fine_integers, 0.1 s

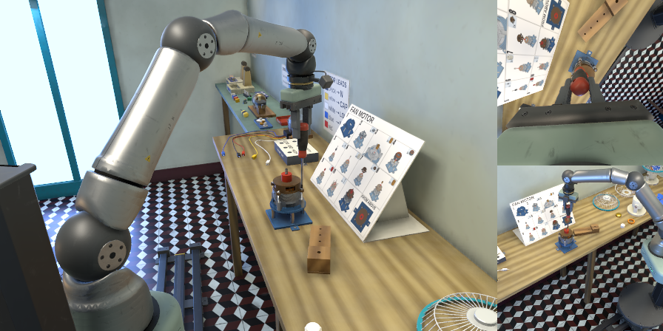R 593 -267 276, 0 0 -100, -83 56 0, 31. Base. Camera -439 -409 610, 89 25 -38, 25 -97 -7
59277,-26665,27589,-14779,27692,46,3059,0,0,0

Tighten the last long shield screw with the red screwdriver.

59225,-26577,27489,-7772,30405,34,2158,3,3,0
